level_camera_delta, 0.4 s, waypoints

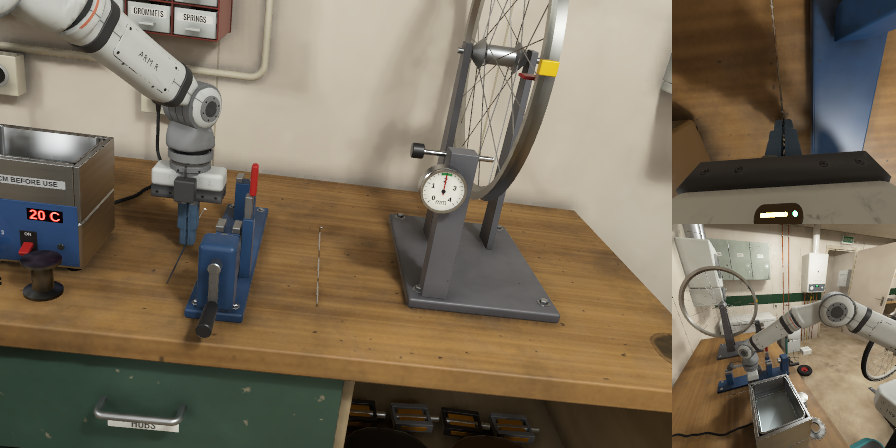R -190 459 934, 0 100 -1, 100 0 1, 2. Camera 1380, 5 40 92, 99 -13 0

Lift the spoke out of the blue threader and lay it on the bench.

R500508500500500500514
